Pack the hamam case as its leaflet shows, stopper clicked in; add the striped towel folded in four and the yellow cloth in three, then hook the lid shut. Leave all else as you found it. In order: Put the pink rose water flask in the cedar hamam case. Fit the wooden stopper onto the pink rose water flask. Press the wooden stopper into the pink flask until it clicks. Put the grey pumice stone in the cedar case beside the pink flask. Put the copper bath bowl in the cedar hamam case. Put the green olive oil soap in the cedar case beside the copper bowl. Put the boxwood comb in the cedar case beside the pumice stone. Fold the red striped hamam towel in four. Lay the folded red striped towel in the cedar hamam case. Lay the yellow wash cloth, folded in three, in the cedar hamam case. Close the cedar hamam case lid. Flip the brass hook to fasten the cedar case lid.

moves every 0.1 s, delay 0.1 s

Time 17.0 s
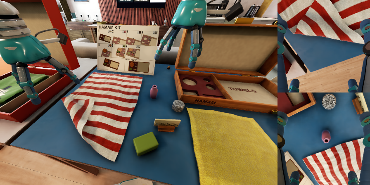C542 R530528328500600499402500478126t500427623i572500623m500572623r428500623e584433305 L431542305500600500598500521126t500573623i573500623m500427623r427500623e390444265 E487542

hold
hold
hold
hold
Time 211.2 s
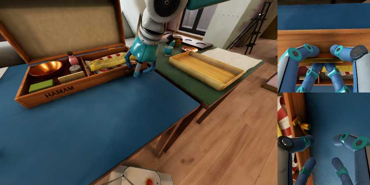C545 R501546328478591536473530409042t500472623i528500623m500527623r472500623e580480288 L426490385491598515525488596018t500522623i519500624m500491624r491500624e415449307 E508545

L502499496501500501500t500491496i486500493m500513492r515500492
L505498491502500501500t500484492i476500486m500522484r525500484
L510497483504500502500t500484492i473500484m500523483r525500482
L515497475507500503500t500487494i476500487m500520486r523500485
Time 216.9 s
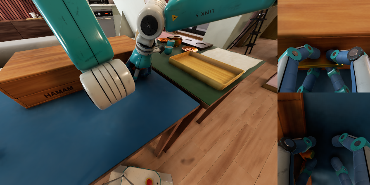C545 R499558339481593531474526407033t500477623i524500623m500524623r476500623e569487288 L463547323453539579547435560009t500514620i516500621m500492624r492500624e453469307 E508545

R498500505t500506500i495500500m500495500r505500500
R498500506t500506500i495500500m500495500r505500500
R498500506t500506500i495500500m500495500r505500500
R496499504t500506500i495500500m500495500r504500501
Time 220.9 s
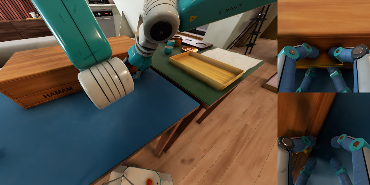C545 R497550332473584547503549413040t500473623i525500624m500526623r473500623e578481288 L463548322453541578546436561029t500523621i522500621m500481624r482500624e453469307 E508545

R498481481489518506500r501500500e502496501 L506492491t500509502i513500502m500495500e511494496
R498482483490516505500 L509489485t500500501i502500501m500499500e520488494
R499487487493512504500 L511488481t500497500i497500500e524486492
R499491492496508503500 L511488481t500495500i495500500e524486491
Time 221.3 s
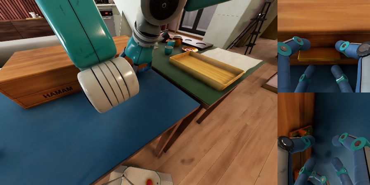C545 R497543324476588540477535409041t500473623i526500623m500527623r473500623e578479289 L466545317453540578546435561045t500531623i534500623m500473623r473500623e460465305 E508545

R499496496 L508491486i495500500e519489492
R500498499499501500500 L506493491t500498500i495500500e513492494
L503496495t500494498i491500497m500509497r509500497e508496496
R499499499 Lt500487495i482500493m500519492r519500492e502500499
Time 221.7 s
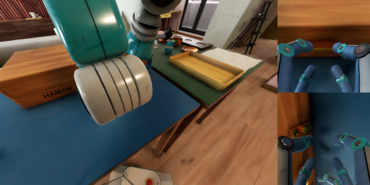C545 R497541323477589539472532410041t500473623i526500623m500527623r473500623e579479289 L470541312453541578546435561040t500527623i528500623m500474623r473500623e466461302 E508545

Lt500501501i500500501m500498501r498500501
Lm500492503r492500503
L500498499
Li504500501
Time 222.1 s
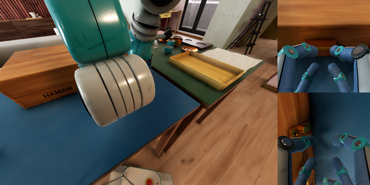C545 R496541323477589539472532410041t500473623i526500623m500527623r473500623e578479289 L470541312453540578546435561035t500525623i524500623m500476623r476500622e466461302 E508545

Lt500501500
hold
hold
hold
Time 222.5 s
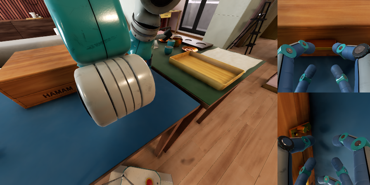C545 R496541323477589539472532410041t500473623i526500623m500527623r473500623e578479289 L470541312453540578546435561040t500527623i527500623m500474623r474500623e466461302 E508545

hold
hold
hold
hold
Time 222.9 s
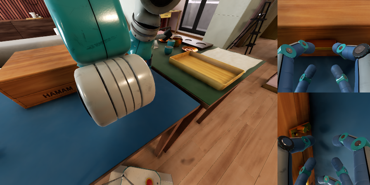C545 R496541323477589539472532410041t500473623i526500623m500527623r473500623e578479289 L470541312453540578546435561040t500527623i527500623m500474623r474500623e466461302 E508545

hold
hold
hold
hold
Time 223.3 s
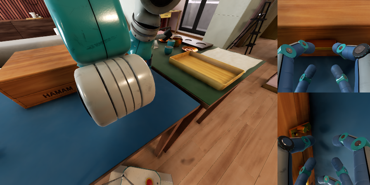C545 R496541323477589539472532410041t500473623i526500623m500527623r473500623e578479289 L470541312453540578546435561040t500527623i527500623m500474623r474500623e466461302 E508545

done
